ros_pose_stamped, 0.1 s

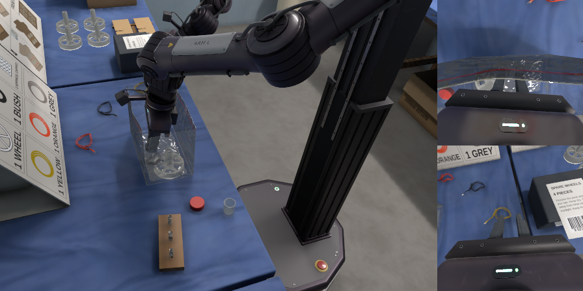R 404 -321 57, 73 -8 -68, -11 -99 0, 26. L 478 -12 44, 17 -1 -99, -12 -99 -1, 21. Base. Camera 613 687 748, -29 -65 -70, -94 34 8
right_pose: {position: {x: 0.4039, y: -0.3211, z: 0.0573}, orientation: {x: 0.916, y: -0.049, z: 0.397, w: 0.021}}
right_gripper: {position: 0.0259}
left_pose: {position: {x: 0.4783, y: -0.0122, z: 0.0440}, orientation: {x: 0.995, y: -0.060, z: 0.086, w: 0.001}}
left_gripper: {position: 0.0209}
base: {forward: 0.0000, left: 0.0000, turn_left: 0.000}

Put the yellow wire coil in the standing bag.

right_pose: {position: {x: 0.4040, y: -0.3211, z: 0.0573}, orientation: {x: 0.916, y: -0.049, z: 0.397, w: 0.021}}
left_pose: {position: {x: 0.4780, y: -0.0120, z: 0.0443}, orientation: {x: 0.995, y: -0.060, z: 0.086, w: 0.002}}
base: {forward: 0.0002, left: 0.0000, turn_left: 0.000}
